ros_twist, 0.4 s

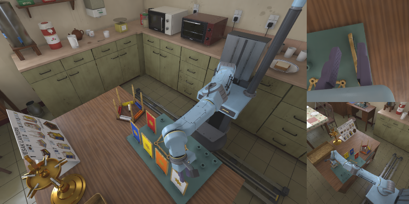R 808 222 196, 20 48 -85, 98 -8 18, 28. Base. Camera 1034 315 843, -49 -54 -69, -72 69 -3

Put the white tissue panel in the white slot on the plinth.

twist: {linear: {x: -0.013, y: 0.010, z: -0.072}, angular: {x: 0.02, y: 0.09, z: 0.01}}
gripper: {position: 0.028}
cmd_vel: {linear: {x: 0.000, y: 0.000}, angular: {z: 0.000}}
